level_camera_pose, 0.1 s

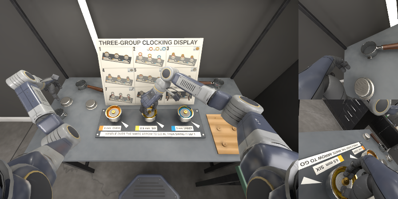R 3 593 364, 1 100 0, -88 1 -48, 22, tips 15 28 124, 24 65 126, 7 66 125, -10 40 66, -21 39 60. L -534 568 475, 0 100 0, 34 0 -94, 75, tips 15 -2 124, 24 -92 125, 6 -92 125, -10 -40 66, -21 -40 59. Base. Head 0 53. Camera 658, 0 80 60, 100 0 0
R501648341501600500412501452022t500500500i500500500m500500500r500500500l500500500 L367642369500600500534500406075t500500500i500500500m500500500r500500500l500500500 B500500500 E500500

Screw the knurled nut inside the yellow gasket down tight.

R501648341501600501435501424016t500502500i500495500m500495500
